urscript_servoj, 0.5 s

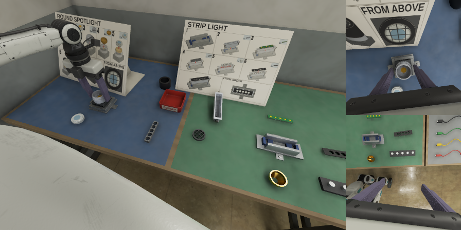R joints 112 81 -84 110 -77 115 -148, 351 -420 256, 0 0 -100, 0 -100 0, 128. L joints 67 81 -71 87 87 -85 15, 412 540 53, 0 0 -100, 17 -98 0, 70. Torso joints 332. Base. Head 28 50. Camera 138 36 497, 57 30 -77, 47 -88 0
servoj([1.9549, 1.4191, -1.4622, 1.9126, -1.3357, 2.0075, -2.5915]) # right
rq_move(0) # right
servoj([1.1642, 1.4203, -1.2453, 1.5142, 1.5119, -1.4890, 0.2617]) # left
rq_move(115) # left
set_torso([0.332])
set_base([0.000, 0.000, 0.0000])
set_head([0.4871, 0.8735])

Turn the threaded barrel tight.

servoj([1.1626, 1.4198, -1.2438, 1.5151, 1.5114, -1.4894, 0.2820]) # left
rq_move(161) # left
set_base([0.000, 0.000, 0.0001])
